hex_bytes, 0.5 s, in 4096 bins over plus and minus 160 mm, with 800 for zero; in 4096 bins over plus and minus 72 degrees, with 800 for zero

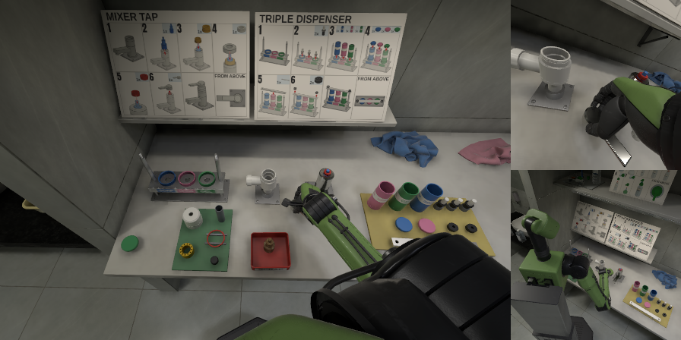R 142 733 407, -20 98 7, 32 0 95, 34, tips 16 24 124, 24 73 125, 6 72 125, -10 41 57. Base. Head -25 53. Camera 787, 0 80 60, 100 0 0

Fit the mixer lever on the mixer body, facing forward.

8118007BF8027FE816CF08058387DF7FA7E37E98007DF7EA80080C7F6800800800800800
